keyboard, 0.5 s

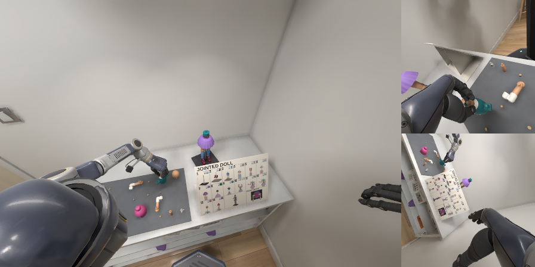R 456 355 90, 27 94 21, -62 0 78, 96, tips 15 -12 123, 21 106 124, 4 106 125, -13 107 122, -28 104 102. L -228 707 409, 1 100 0, -98 1 19, 9, tips 15 -31 125, 24 -54 125, 8 -57 126, -10 -43 56, -22 -42 51. Base. Camera 850, 0 68 74, 100 0 0

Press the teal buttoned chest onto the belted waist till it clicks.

L> d29 r41 w23 q23 x9 thumb 1 0 0
